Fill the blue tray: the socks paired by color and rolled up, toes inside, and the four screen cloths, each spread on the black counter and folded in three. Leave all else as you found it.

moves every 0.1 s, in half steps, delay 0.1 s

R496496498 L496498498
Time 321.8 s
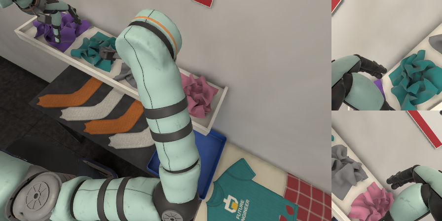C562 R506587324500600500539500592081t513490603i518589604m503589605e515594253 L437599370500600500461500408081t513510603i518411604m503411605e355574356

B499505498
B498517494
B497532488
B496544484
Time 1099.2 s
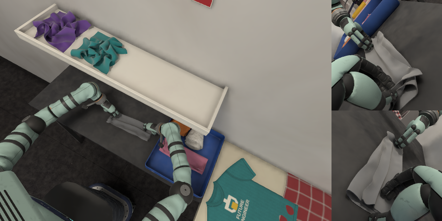C562 R505738340492600505416491553034t514516605i517563606m504562605e535679257 L451736363508600497409508541000t514463602i518452604m504452604e374698328

Rt499501500i500499500m500499500
R499502498t500506499i500496499m500498499
Rt500510498i500493499m500496499
Rt500518495i500489497m500494498
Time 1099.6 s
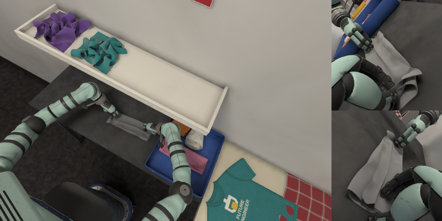C562 R505738340493600505416492553031t514517605i517560605m504561605e535679257 L451736363508600497409508541000t514463602i518452604m504452604e374698328

Rt501523493i500486496m500493498
Rt501515496i500491498
Rt500502500i500499500m500497500
Rt500495503i500503502m500499501
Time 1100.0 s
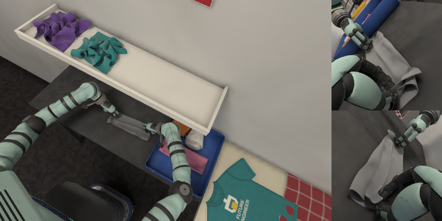C562 R505738340493600505416491553003t514536600i517549603m504555603e535679257 L451736363508600497409508541000t514463602i518452604m504452604e374698328

Rt499494503
Rt499494502i500503501
Rt500498501i500500501m500499501
hold
Rt500502500i500498500m500498500
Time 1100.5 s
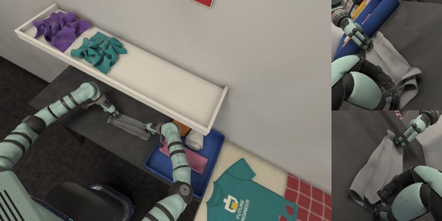C562 R505738340493600505416491553010t513530603i517551604m504554604e535679257 L451736363508600497409508541000t514463602i518452604m504452604e374698328

Rt501509497i500494498m500495499
Rt502516494i500489496m500493498
Rt502520491i500486495m500492497
Rt502518491i499487495m500492497
Rt502519490i499486494
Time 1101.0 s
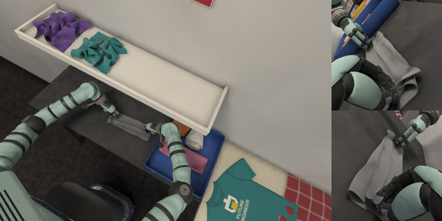C562 R505738340493600505416491553000t514536601i518547604m504549603e535679257 L451736363508600497409508541000t514463602i518452604m504452604e374698328

Rt502520489i498485493m500493497
Ri499484493
Rt503520490
Rm501494498
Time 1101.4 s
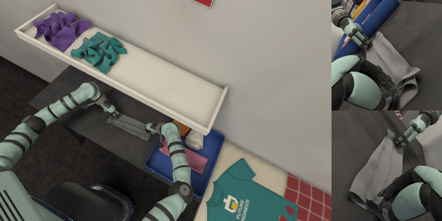C562 R505738340493600505416491553000t512537601i515548604m503547603e535679257 L451736363508600497409508541000t514463602i518452604m504452604e374698328

hold
Rt504521489i501483492
Ri501482492m500493497
hold
Rt503521489
